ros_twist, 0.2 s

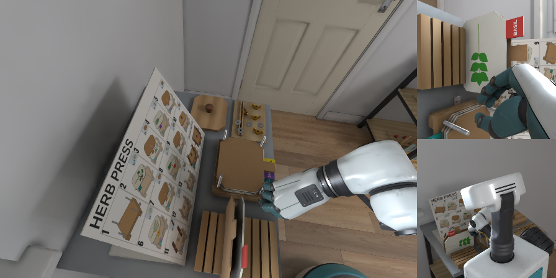R 543 -394 146, 12 -48 -87, 85 51 -17, 14, tips 15 32 124, 23 61 126, 7 62 125, -10 40 66, -22 39 60. Base. Camera 746 -232 608, -11 -58 -80, -99 9 8

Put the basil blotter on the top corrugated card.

twist: {linear: {x: 0.104, y: 0.131, z: 0.063}, angular: {x: 1.03, y: -0.28, z: -0.89}}
gripper: {position: 0.014}
thumb: {thumb_x: 0.000, thumb_y: 0.000, thumb_z: 0.000}
index: {index_x: 0.000, index_y: 0.000, index_z: 0.000}
middle: {middle_x: 0.000, middle_y: 0.000, middle_z: 0.000}
ring: {ring_x: 0.000, ring_y: 0.000, ring_z: 0.000}
little: {little_x: 0.000, little_y: 0.000, little_z: 0.000}
cmd_vel: {linear: {x: 0.000, y: 0.000}, angular: {z: 0.00}}
